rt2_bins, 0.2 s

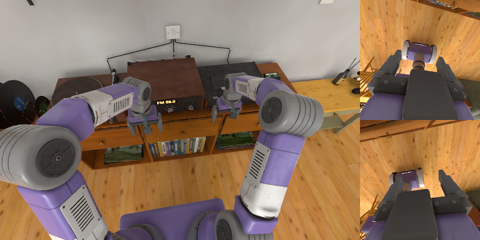R 489 -295 961, 0 0 -100, 0 -100 0, 94. L 425 59 1043, 0 0 -100, 0 -100 0, 94. Camera 40 -11 1656, 55 -9 -83, -16 -99 0

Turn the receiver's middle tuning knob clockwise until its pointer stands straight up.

0 128 128 128 128 128 128 109 128 128 128 128 128 128 0
